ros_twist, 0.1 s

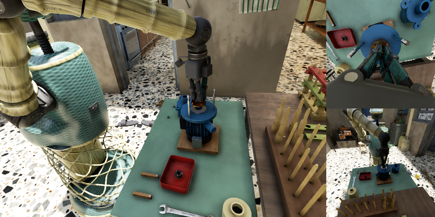R 715 80 232, 0 1 -100, 34 94 1, 8. Camera 891 -493 597, -42 71 -57, 89 43 -13

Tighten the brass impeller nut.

twist: {linear: {x: 0.000, y: -0.001, z: 0.008}, angular: {x: 0.01, y: 0.00, z: -2.09}}
gripper: {position: 0.000}
